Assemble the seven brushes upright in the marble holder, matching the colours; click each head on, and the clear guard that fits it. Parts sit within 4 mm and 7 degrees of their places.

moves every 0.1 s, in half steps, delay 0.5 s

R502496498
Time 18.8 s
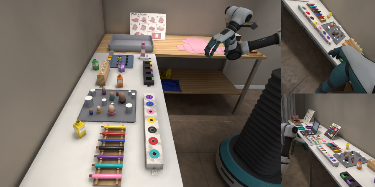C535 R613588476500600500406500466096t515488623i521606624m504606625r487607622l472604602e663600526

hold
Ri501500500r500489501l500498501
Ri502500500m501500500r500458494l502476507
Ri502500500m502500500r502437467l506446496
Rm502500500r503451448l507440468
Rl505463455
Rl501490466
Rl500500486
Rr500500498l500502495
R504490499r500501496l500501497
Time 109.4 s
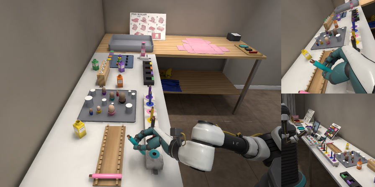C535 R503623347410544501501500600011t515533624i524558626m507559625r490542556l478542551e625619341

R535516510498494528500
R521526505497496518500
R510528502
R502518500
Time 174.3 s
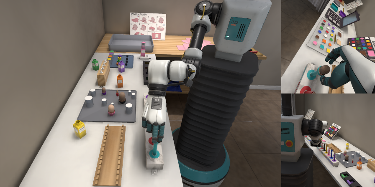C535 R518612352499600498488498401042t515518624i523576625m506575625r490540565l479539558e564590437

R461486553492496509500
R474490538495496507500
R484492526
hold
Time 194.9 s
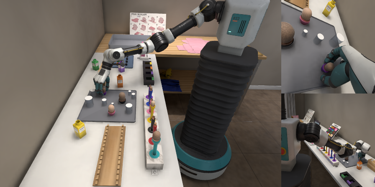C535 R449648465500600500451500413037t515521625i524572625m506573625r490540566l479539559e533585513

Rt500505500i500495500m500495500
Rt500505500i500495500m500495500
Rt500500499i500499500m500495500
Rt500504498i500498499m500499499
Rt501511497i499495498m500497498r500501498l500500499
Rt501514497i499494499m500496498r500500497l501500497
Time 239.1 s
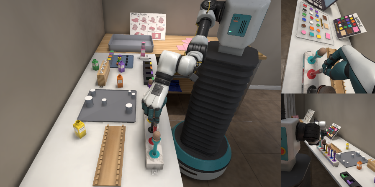C535 R519613368500600500451500413000t515542625i524552626m506555625r490541566l479539559e574578454

R505538505t502516494i498493497m499492496r500500497
R505548507t502518493i498492497m499491495r500500497l500500498
R505552507t502518492m500491495
R505558507r500501497l500501498
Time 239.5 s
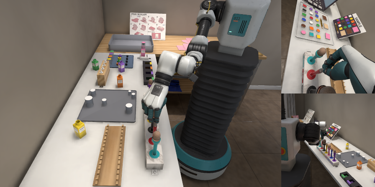C535 R518613368499600499450499413000t515542624i523550625m506554626r490540562l479539556e574578454

R505560507
R507560507507500497500
R505552507
R505536505r499501499l500501499
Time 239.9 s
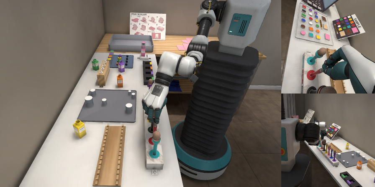C535 R518613368498600497450497413000t515543624i524551626m505553625r490540559l479539553e574579454

R503522505
R504510503
R504502503
R504492503
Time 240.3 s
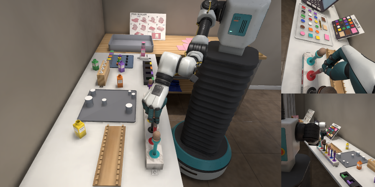C535 R518613368498600496450496413000t516543624i524551626m506553625r490541557l479540552e574579454

R504490503
R504490503r500501499l500501500
Rt501512496i498494498m500494497
hold
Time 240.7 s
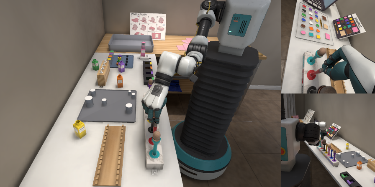C535 R518613368500600499450499413000t516543624i524551625m506553625r490542556l479541551e574579454

hold
R504498501t501511496
R504500501t500503498i499502500m500500499r500499502l500499501
R504498501t500490500i501510500m500511500r500498506l501497503
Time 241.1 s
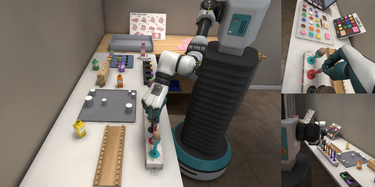C535 R518613368500600500450500413000t516543624i524551626m506553625r490543556l478542551e574579454

R502492500t499480501i500516500m500514500r500497506l501497508
R502472502t500480501i500517500m500516501r500499507
R498454510498498500500l500500505
R488444535496494497500t500495500r500501503
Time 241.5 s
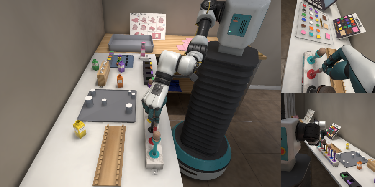C535 R519613368500600500450500413000t515544624i524552626m506552625r490542556l478542551e575579454

R475450565495490495500r500500502
R465472590495488495500r500500501
R463498603495488495500
R464518608497488495500
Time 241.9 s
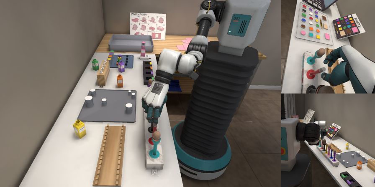C535 R518608368500600499451499413030t515524624i524570626m506569625r490540564l479539559e574578454

R467526606497488495500
R471532603498488498500
R473536605498488500500
R475536603500486500500
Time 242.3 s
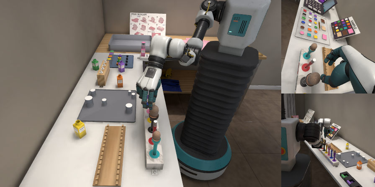C535 R512603384503600495457497410034t515522625i524571626m506571626r490540566l478539560e567587464

R477538606500488502500
R479538604500488502500
R481540604502488502500
R482542602504488503500
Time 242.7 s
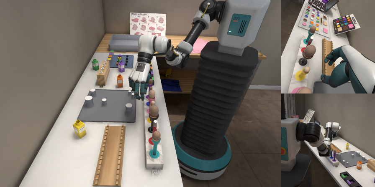C535 R505610406505600494465496406034t515522625i524571626m506571626r490540566l478539560e557598484

R483546603504486503500
R486548599506486503500
R489550595505488505500
R491554580505490505500
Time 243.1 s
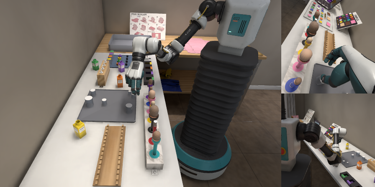C535 R500618427503600494474495404034t515522625i524571626m506571626r490540566l478539560e549602511

R492556562504492503500
R496550536502494500500
R499538518
R501520504
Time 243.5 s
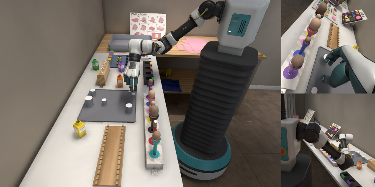C535 R496629448501600498483498401034t515522625i524571626m506571626r490540566l478539560e543594538

R502506500
hold
hold
hold
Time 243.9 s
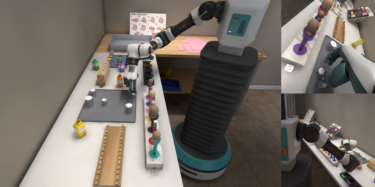C535 R494639457500600499488499401034t515522625i524571626m506571626r490540566l478539560e543591546

hold
hold
R500498498
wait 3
R504512501
R504526501
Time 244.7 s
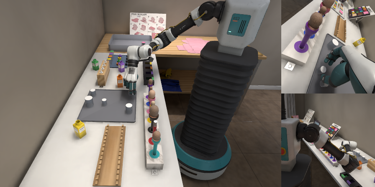C535 R494640457500600500488500401034t515522625i524571626m506571626r490540566l478539560e543592545

R504532501502500500500
R502524500
R502512500
hold
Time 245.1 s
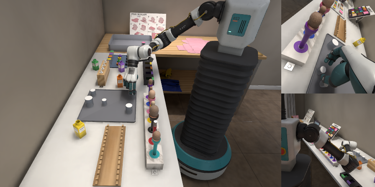C535 R494640457500600500488500401034t515522625i524571626m506571626r490540566l478539560e543592545

hold
Rt500506500i499493500m500494500
hold
R502498498t500505500i500493500m500494500
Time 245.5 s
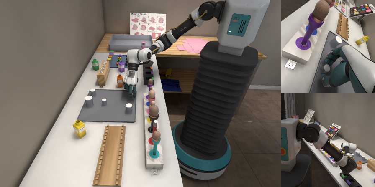C535 R494647457500600500488500401034t515522625i524571626m506571626r490540566l478539560e546596543

Rt500505500i500493500m500494500
Rt500504500i500493500m500494500
Rt500500499i500492500m500494500
R502496500t500506498i499496498m500498498
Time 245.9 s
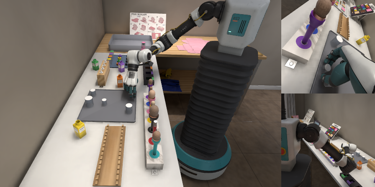C535 R494647457500600500488500401024t515527625i523566626m506566626r490540566l478539560e546596543

Rt501513496i499496497m500497497r500500497l501501498
R502494500t502519495i499495497m500496497
R502482500t502516496r500500497l501500497
R503466496t502514496i498492497m499494497r500500497l500500498
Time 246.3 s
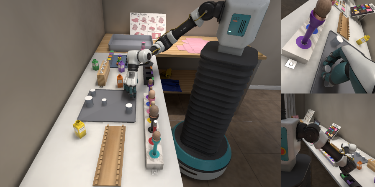C535 R494647457500600500488500401018t515528625i524560627m506561626r490540566l478539560e546596543

R505448483500504500500l500500498
R508436465500508500500r500500497l500500498
R510426439500516502500
R515424419498522502500i499492498m500494498r500501497l501501498
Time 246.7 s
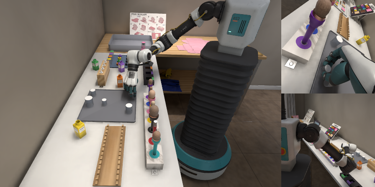C535 R494646457500600500488500401015t515531624i524560626m507562625r490540563l479540557e546596543

R519426408498526502500
R521430408498526502500r500501498l500501498
R525430407498528502500
R527430407498530500500
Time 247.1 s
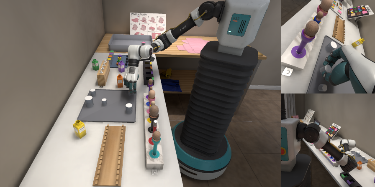C535 R495636453500600500484500401015t515530624i524560625m506561624r490540560l479540555e544594542

R533430408500530500500r500501499l500501498
R539432409500530502500
R548440413500530502500
R558448416500532502500r499501499
